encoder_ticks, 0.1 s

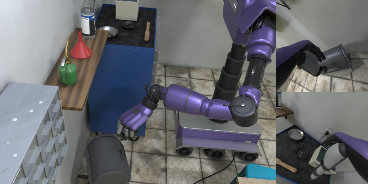R joints 106 36 -70 106 71 -100 65, 760 -195 1225, 0 0 -100, 100 0 0, 168, tips 26 -19 216, 37 182 218, 7 183 219, -22 184 213, -49 181 180. L joints 30 62 -48 104 21 -66 80, 723 623 615, 3 1 -100, -83 -55 -3, 35, tips 26 -51 218, 41 -112 219, 12 -113 219, -17 -70 116, -37 -68 104. Torso joints 408. Camera 663 1756 1858, 2 -78 -63, -100 -7 6
3252,2457,1253,3256,2857,913,2787,168,26,-19,216,37,182,218,7,183,219,-22,184,213,-49,181,180,2385,2755,1502,3230,2290,1292,2958,35,26,-51,218,41,-112,219,12,-113,219,-17,-70,116,-37,-68,104,408

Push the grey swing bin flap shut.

3251,2458,1253,3258,2855,915,2788,168,26,-18,216,37,182,218,7,183,219,-22,184,213,-49,181,180,2379,2795,1514,3302,2328,1249,2962,35,26,-51,218,41,-112,219,12,-113,219,-17,-70,115,-37,-68,104,409
